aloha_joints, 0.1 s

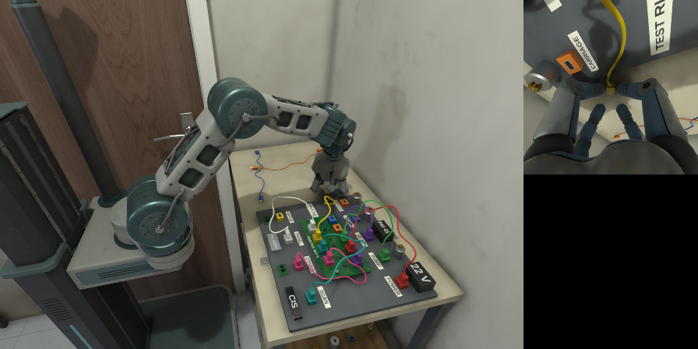R joints 57 -67 39 81 -24 46 -83, 625 57 30, 13 32 -94, -41 88 24, 36, tips 0 -27 158, 27 0 158, 0 28 158, -27 0 158. Torso joints 541. Base. Camera 295 -598 562, 14 82 -56, 98 -20 -5
[0.989, -1.172, 0.675, 1.422, -0.426, 0.801, -1.450, 0.22, 0.000, -0.027, 0.158, 0.027, 0.000, 0.158, 0.000, 0.028, 0.158, -0.027, 0.000, 0.158, 0.541, 0.000, 0.000, 0.000]

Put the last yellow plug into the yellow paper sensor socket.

[0.991, -1.177, 0.688, 1.429, -0.415, 0.781, -1.460, 0.15, 0.000, -0.021, 0.158, 0.022, 0.000, 0.158, 0.000, 0.022, 0.158, -0.022, 0.000, 0.158, 0.541, 0.000, 0.000, 0.000]
